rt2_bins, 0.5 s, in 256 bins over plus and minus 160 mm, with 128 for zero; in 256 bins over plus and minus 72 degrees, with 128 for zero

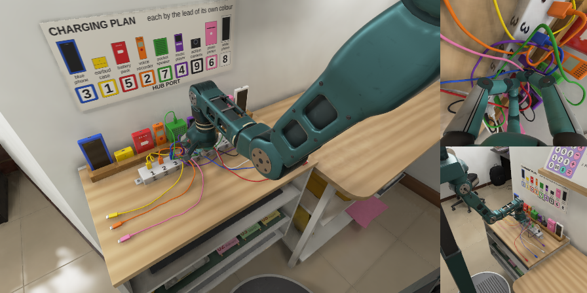R 555 21 53, 56 3 -83, 83 0 56, 6, tips 0 4 142, 12 7 151, -13 8 151. Base. Camera 10 283 592, 61 -42 -67, -55 -83 1

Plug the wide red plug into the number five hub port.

0 127 128 123 128 128 128 224 128 128 128 128 128 128 128 128 128 128 128 128
